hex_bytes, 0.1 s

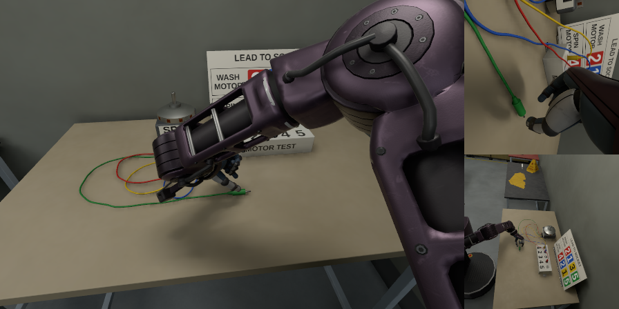R 7 341 377, 61 79 8, -12 0 99, 17, tips 13 19 104, 12 60 105, 6 37 62, -8 34 55, -18 32 50. Base. Head -1 35. Camera 385, 0 58 81, 100 0 0

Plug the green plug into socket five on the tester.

836808849800800800CB8800800800800800800800800800800800800800800800800800800800800
